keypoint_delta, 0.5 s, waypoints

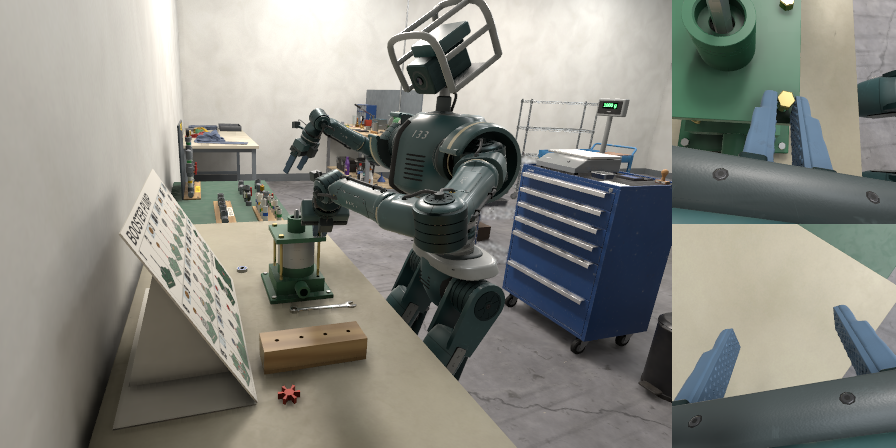R -145 269 1563, -44 87 23, 47 0 88, 79. L -28 342 1050, -12 71 69, 99 0 17, 13. Base. Camera 523, 1 29 96, 100 -4 0

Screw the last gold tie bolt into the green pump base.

R500500500500500500500500500 L500500500517500503483500497 B500500500
